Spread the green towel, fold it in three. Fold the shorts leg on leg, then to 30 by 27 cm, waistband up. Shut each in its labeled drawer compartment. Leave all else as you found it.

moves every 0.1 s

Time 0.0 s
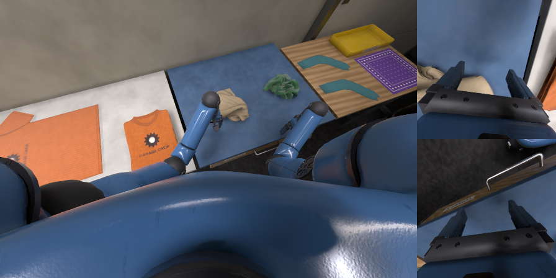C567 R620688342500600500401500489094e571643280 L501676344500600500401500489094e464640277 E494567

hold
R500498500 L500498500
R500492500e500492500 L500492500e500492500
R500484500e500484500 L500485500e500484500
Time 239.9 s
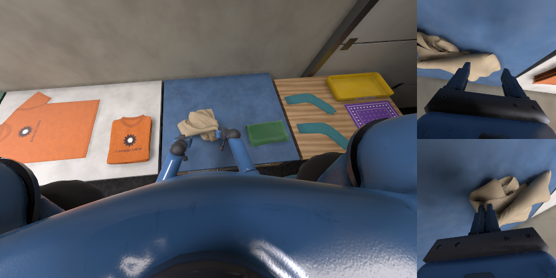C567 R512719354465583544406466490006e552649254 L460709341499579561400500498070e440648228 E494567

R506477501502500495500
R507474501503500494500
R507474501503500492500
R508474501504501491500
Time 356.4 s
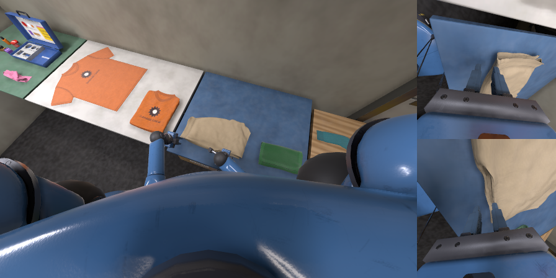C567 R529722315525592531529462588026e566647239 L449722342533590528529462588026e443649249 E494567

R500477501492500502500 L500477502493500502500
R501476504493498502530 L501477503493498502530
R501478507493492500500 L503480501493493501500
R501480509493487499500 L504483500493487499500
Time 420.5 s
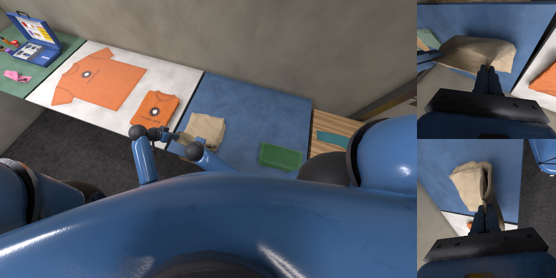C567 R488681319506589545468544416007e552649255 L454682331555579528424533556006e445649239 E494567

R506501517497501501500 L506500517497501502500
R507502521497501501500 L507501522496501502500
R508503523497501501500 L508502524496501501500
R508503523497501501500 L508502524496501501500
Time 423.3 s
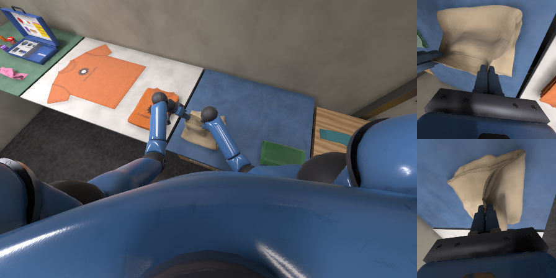C567 R499690352500597526461524411007e541648271 L466690367549587508424538553006e442640282 E494567

hold
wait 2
R500499500e500503500 L500499500e500503500
Re499507501 Le500507500
Re499510502 Le500511500
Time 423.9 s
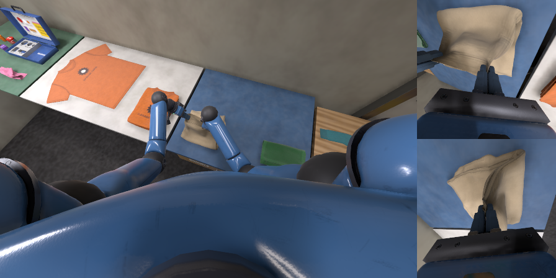C567 R499689352500597526461524411007e541648271 L466689367548587508424537553006e442641282 E494567

Re498512502 Le500513500
Re498514503 Le500515501
Re498516504 L500499500e500516502
R500499499e497518504 Le500518502
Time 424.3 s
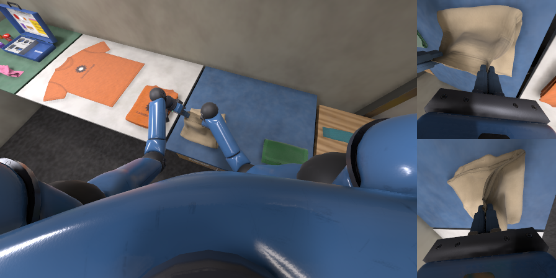C567 R499683353500597526461524411007e540648272 L466683367548587508424537553006e442641283 E494567

Re497519505 Le500519503
R500499500e496519506 Le500519503
Re496518507 Le500518504
Re496517506 Le500517504
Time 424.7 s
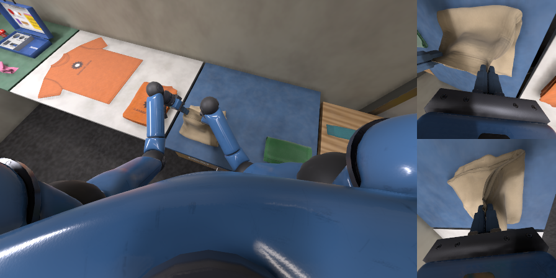C567 R499673353500596526461524411007e539646275 L466673367548587508424537553006e442639284 E494567

Re496516506 Le500516504
Re496515506 Le500515504
R500500500e497513505 Le500513503
Re497510504 L500500499e500510503
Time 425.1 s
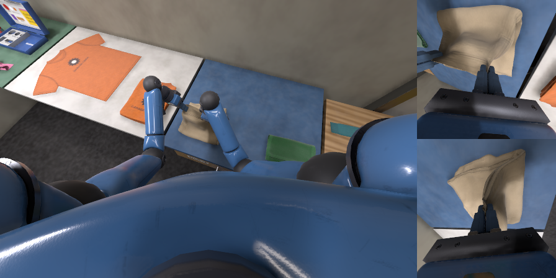C567 R499665352500596526461524411007e537646277 L466665367548587508424537553006e442639286 E494567

Re498507503 Le500507502
L500500500
hold
hold
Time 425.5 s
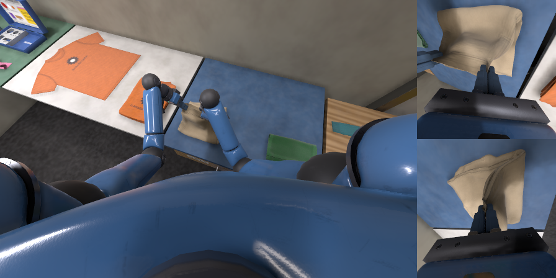C567 R500663353500597526461524411007e537645278 L466663367549587508424538553006e442638287 E494567

hold
R501502503 L501502504
R503503507499500501500 L503503508501500501500
R504504511497501501500 L505504512
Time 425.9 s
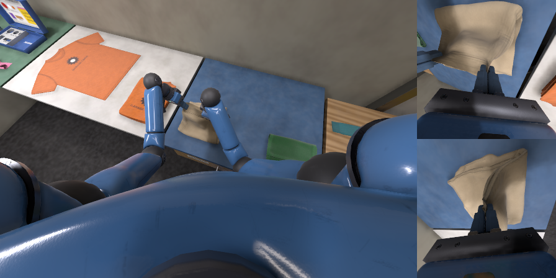C567 R500664355500597525461523411007e537645279 L467664369548587509424537553006e442638288 E494567

R505506514497501501500 L506506516501500501500
R505507515497501502500 L505507517
R505507515497501502500 L505507517501501501500
R505507514497501502500 L506507516
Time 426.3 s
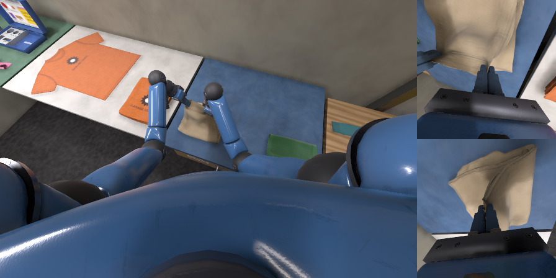C567 R502667361498598521459518411007e536643284 L469667376547588509424535554006e443634293 E494567

R505508514497500502500 L506508514501500501500
R505508513497500501500 L505508514502500501500
R505508513497501501500 L504509514502500501500
R504509513497501502500 L504509514501500501500
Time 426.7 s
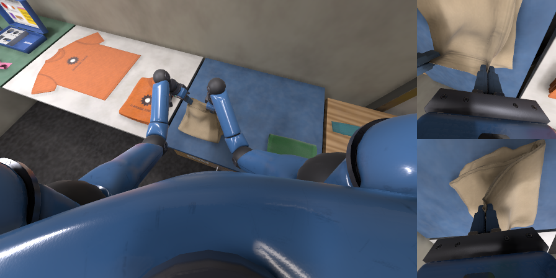C567 R505671368496599515458512410007e536641289 L472671383546588510423533555006e444631297 E494567

R504510512497501502500 L504510513501500501500
R504510512497501502500 L504510512
R504510511496500502500 L504510511501500501500
R504511511496500502500 L504511511
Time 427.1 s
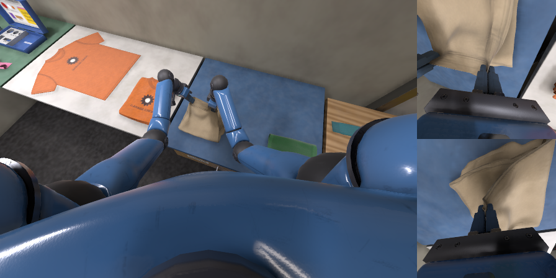C567 R506676373493599509457506410007e537639294 L474676389545589511423531556006e445628302 E494567

R504512510496500502500 L504512511501500501500
R504512510496500502500 L504512511
R504513510496500502500 L503513510501499501500
R503514510496500502500 L503514509502499501500
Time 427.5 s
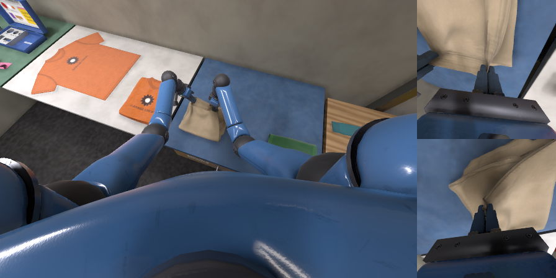C567 R508682378490599503457498410007e537636300 L475682394543589513422530556006e447624306 E494567

R503514509496500502500 L503514508
R503511507497500502500 L502511507
R502508505498500502500 L502508505
R501503502 L501504502
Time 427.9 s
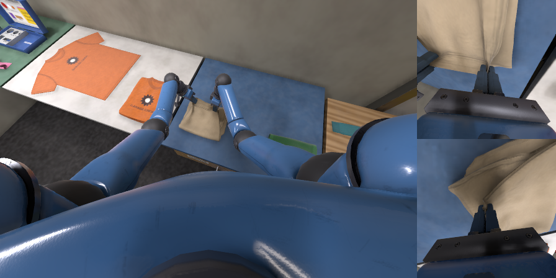C567 R509687381487599498457493410007e538634304 L476687396543589513422529556006e447620309 E494567

hold
hold
hold
R500500500
hold
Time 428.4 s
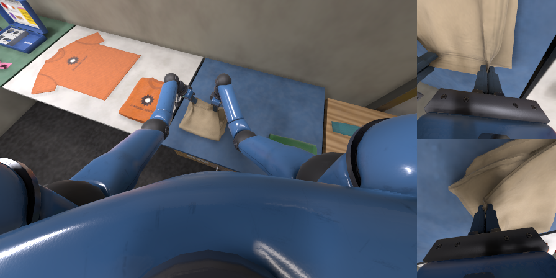C567 R509687381487599499457493410007e538634304 L476687396543589514422529556006e447620310 E494567

hold
R500500501499500500500 L501500502501500500500
R501501503 L501501503
R501502505498500501500 L501503505501500500500
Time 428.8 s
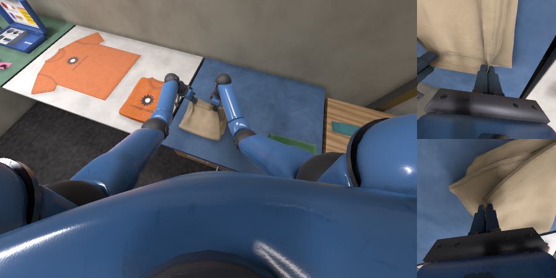C567 R509688381487599498457493410007e537633306 L476687397543589514422529556006e447619310 E494567

R501503506 L501503506
R502503506498501501500 L502502506501500500500
R502502504 L501502504
R501500503
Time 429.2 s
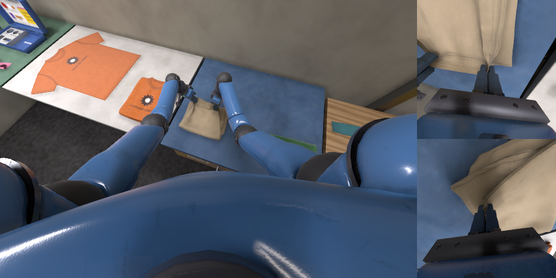C567 R510689383486599495457489411007e537630309 L477689399543589515422528556006e448616313 E494567

hold
hold
R500500499500500500523 L500500500500500500524
hold
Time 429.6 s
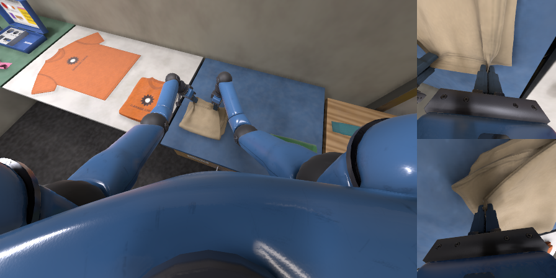C567 R510689384486599495457489411007e538630309 L477689399543589515422528556006e448616314 E494567

hold
R500499500
hold
hold
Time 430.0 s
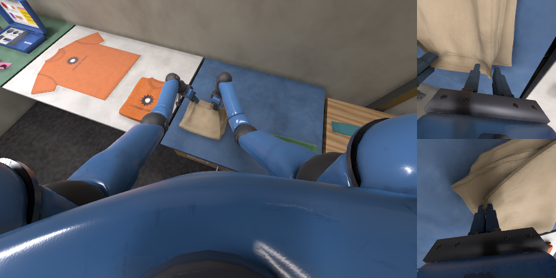C567 R510689384486599495457489411007e537630309 L477689399543589515422528556030e448615313 E494567

hold
hold
hold
hold
hold
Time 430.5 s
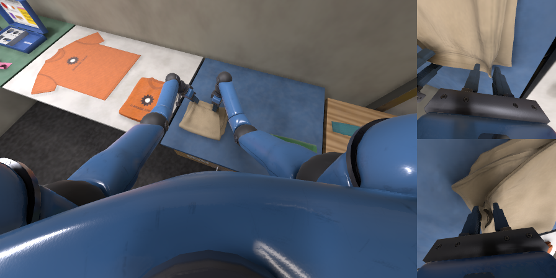C567 R510689384486599495457489411030e537630309 L477689399543589515422528556030e448616313 E494567

R501500503 L497499501
R503499507 L493499502e497500502
R504498511 L490499504
R504497514 L488498505
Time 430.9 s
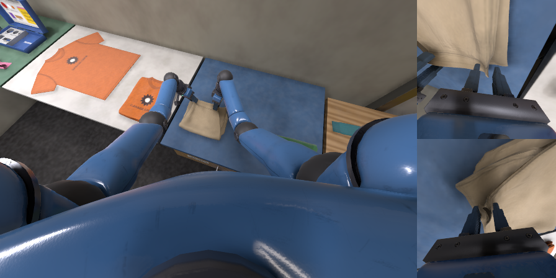C567 R511688387486599495457489411030e538628312 L474688400543589515422528556030e446614315 E494567

R504494515 L487495505
R505492514 L487493503
R504489511 L489488503
R503488507 L491486503
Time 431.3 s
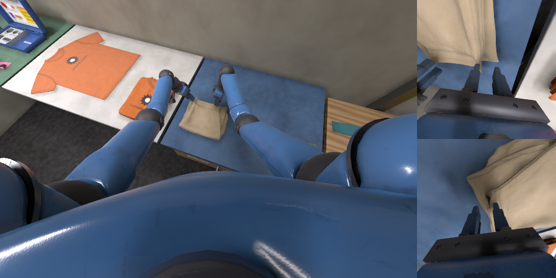C567 R513685393486599495457489411030e538623318 L469685402543589515422528556030e444613316 E494567

R503487503 L493487501
R503487500 L495487500
R504488498 L497487498
R505488497 L497487497
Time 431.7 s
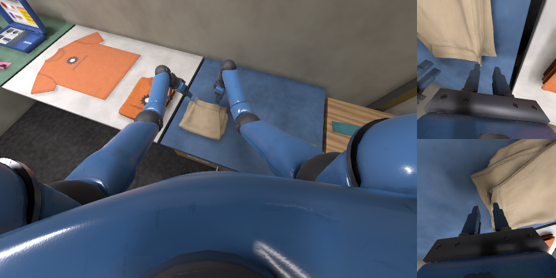C567 R514679394486599495457489411030e538623318 L466679402543589515422528556030e443614314 E494567

R507487496 L496488496
R509487497 L496487495
R511487496 L496487493
R512487495 L496487493
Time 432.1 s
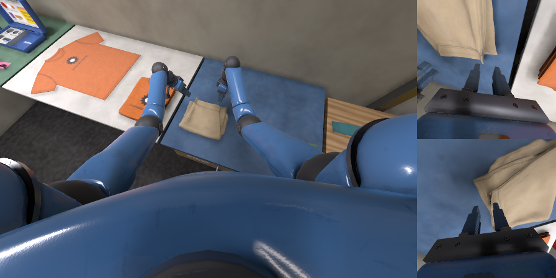C567 R517674392486599495457489411030e540624317 L465674401543589515422528556030e442618311 E494567

R513486495 L497487492
R513486494 L497487492
R511489495 L497489493
R508492496 L498492494
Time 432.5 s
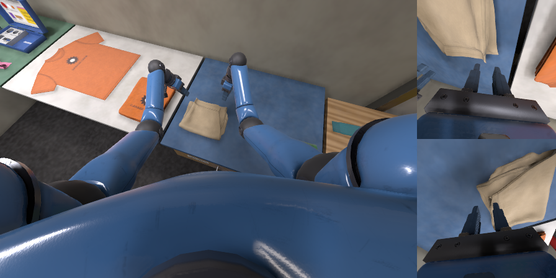C567 R523669390486599495457490411030e543626315 L463669397543589515422528556030e441621308 E494567

R504496498 L499496497
hold
R500500500
hold
E502499
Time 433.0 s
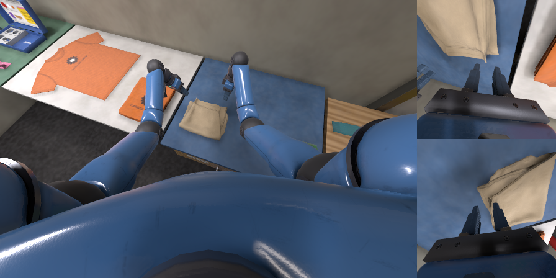C567 R525667389486599495457489411030e543626315 L463667396543589515422528556030e441622308 E494567

E513495
E536487
E566477
E596466
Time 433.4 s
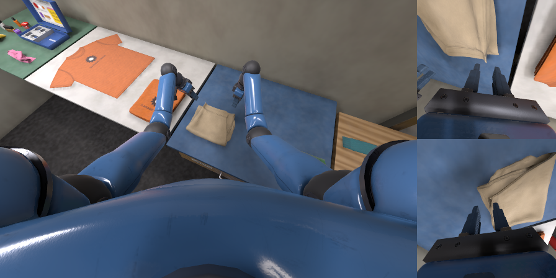C564 R544668384486599497445489417030e553627308 L484668399545589509430528566030e451623314 E502565

E622456
E642449
E655445
E659443
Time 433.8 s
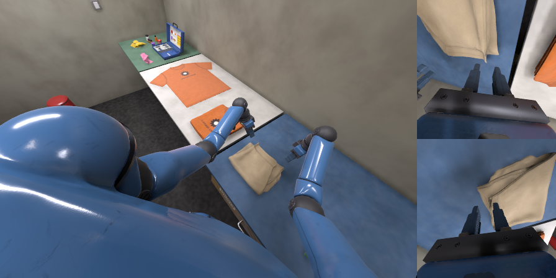C552 R619671330486599505408489461030e584630262 L577671376543589483479528594030e502626324 E535553

E655445
E643449
E624456
E599465
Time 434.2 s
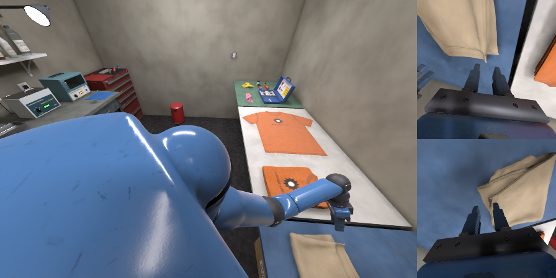C539 R654676235492599513404489525030e585635202 L649676297524589461540528587030e557631300 E572539

E568476
hold
hold
hold
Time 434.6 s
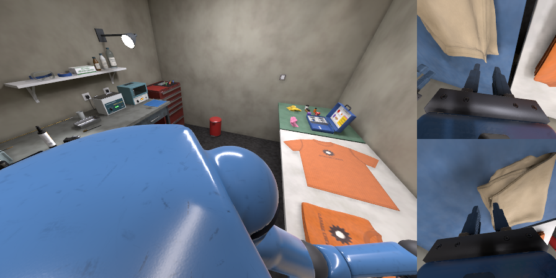C534 R651678198495599514412489546030e576637182 L660678260514589456559528576030e572632284 E586535

hold
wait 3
E496501
E480505
E454512
